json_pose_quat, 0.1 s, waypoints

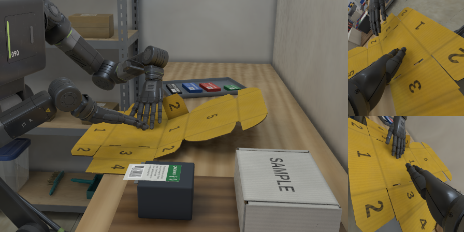R 428 -119 842, 13 14 -98, 57 80 19, 29, tips 56 104 74, 27 144 97, 4 151 104, -18 144 98, -40 123 85. L 432 169 816, 0 11 -99, -13 99 11, 33, tips 55 -104 74, 27 -145 95, 5 -159 95, -18 -146 96, -40 -123 85. Base. Camera 889 -1154 1302, -25 91 -32, 96 27 1
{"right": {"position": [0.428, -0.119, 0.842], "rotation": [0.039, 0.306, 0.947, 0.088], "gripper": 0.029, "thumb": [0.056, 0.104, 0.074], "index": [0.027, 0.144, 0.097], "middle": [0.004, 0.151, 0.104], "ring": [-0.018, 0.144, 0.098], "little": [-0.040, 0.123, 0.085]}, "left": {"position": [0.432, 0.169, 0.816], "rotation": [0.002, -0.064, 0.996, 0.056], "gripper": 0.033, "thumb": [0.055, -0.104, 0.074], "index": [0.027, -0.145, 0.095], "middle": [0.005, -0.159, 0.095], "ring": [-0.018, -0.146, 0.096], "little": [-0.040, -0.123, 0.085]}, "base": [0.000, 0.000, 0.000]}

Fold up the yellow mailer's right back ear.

{"right": {"position": [0.496, -0.215, 0.862], "rotation": [0.005, 0.179, 0.983, 0.032], "index": [0.027, 0.142, 0.098], "middle": [0.004, 0.153, 0.103], "ring": [-0.017, 0.144, 0.099], "little": [-0.040, 0.124, 0.085]}, "left": {"position": [0.430, 0.169, 0.808], "rotation": [-0.006, -0.061, 0.994, 0.086], "gripper": 0.017, "thumb": [0.056, -0.104, 0.074], "index": [0.027, -0.142, 0.099], "middle": [0.003, -0.150, 0.105], "ring": [-0.018, -0.144, 0.099]}}
